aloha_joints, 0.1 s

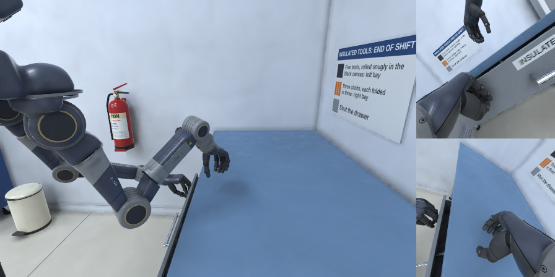R joints 14 29 4 97 11 -91 -13, 539 -289 903, 1 5 -100, 100 0 1, 40, tips 15 19 124, 21 74 125, 4 75 125, -13 74 122, -27 77 110. L joints -4 30 -36 43 113 -32 -103, 554 -132 737, 26 -56 -79, -40 68 -61, 0, tips 11 -36 121, 22 -47 125, 4 -47 123, -13 -51 122, -27 -53 110. Torso joints 567. Base. Camera -89 -752 1282, 76 58 -30, 60 -80 -4
[-0.067, 0.527, -0.625, 0.748, 1.978, -0.557, -1.799, 0.00, 0.011, -0.036, 0.121, 0.022, -0.047, 0.125, 0.004, -0.047, 0.123, -0.013, -0.051, 0.122, -0.027, -0.053, 0.110, 0.240, 0.507, 0.071, 1.701, 0.189, -1.588, -0.231, 0.42, 0.015, 0.019, 0.124, 0.021, 0.074, 0.125, 0.004, 0.075, 0.125, -0.013, 0.074, 0.122, -0.027, 0.077, 0.110, 0.567, 0.000, 0.000, 0.000]

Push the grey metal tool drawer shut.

[-0.138, 0.546, -0.539, 0.663, 2.082, -0.593, -1.938, 0.00, 0.015, -0.059, 0.112, 0.020, -0.035, 0.119, 0.004, -0.044, 0.121, -0.013, -0.051, 0.122, -0.027, -0.053, 0.110, 0.240, 0.508, 0.071, 1.700, 0.189, -1.588, -0.232, 0.42, 0.015, 0.020, 0.125, 0.021, 0.074, 0.126, 0.004, 0.075, 0.125, -0.013, 0.074, 0.122, -0.027, 0.077, 0.110, 0.567, 0.000, 0.000, 0.000]
